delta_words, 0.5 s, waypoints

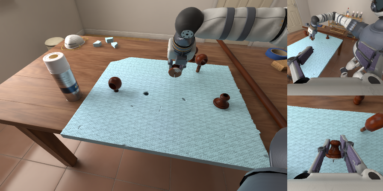R 134 311 479, 9 86 50, 99 -4 -11, 29. L -205 89 99, 94 25 24, 27 -9 -96, 120. Camera 404, 0 71 70, 100 0 0

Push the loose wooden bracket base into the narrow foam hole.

R right 2 up 4 near 24 tipaway 20 ccw 2 tipright 5 close 29 L right 0 tipaway 0
